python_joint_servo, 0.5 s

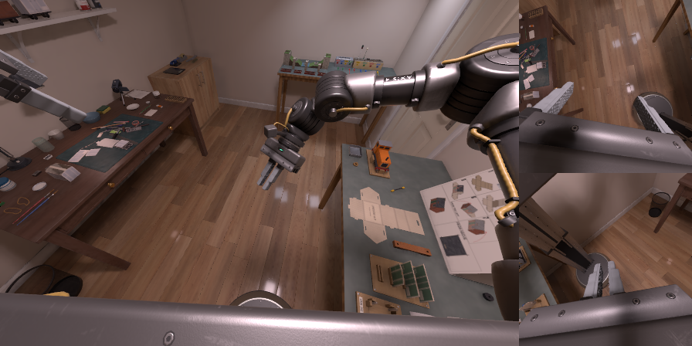R joints 106 18 -112 100 -36 45 -126, 422 4 411, -50 49 -71, 70 71 0, 12. L joints 5 130 36 129 -65 30 -60, 407 369 664, 51 -6 -86, -55 -79 -28, 110. Torso joints 934. Base. Camera 129 4 806, 64 3 -76, 4 -100 0
right.servo_j([1.849, 0.316, -1.947, 1.752, -0.630, 0.782, -2.205])
right.gripper.move(0.012)
left.servo_j([0.084, 2.271, 0.631, 2.250, -1.134, 0.525, -1.050])
left.gripper.move(0.110)
torso.move(0.934)
base.move(0.000, 0.000, 0.000)

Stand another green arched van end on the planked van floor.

right.servo_j([1.850, 0.322, -1.946, 1.762, -0.629, 0.777, -2.203])
left.servo_j([0.087, 2.274, 0.635, 2.254, -1.134, 0.528, -1.043])
base.move(0.000, 0.000, -0.256)
